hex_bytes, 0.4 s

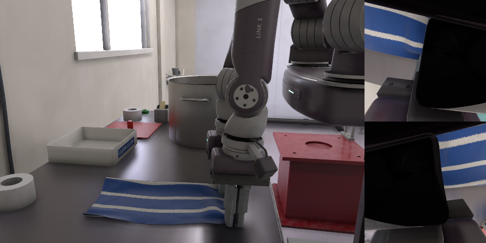R 94 301 586, -5 100 0, -100 -5 -1, 9. L 91 301 473, -6 100 -2, 100 6 1, 8. Base. Camera 315, 0 25 97, 100 1 0

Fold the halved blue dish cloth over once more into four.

8008427FD7EF8037FFF488037AF805800800800F9A800800800
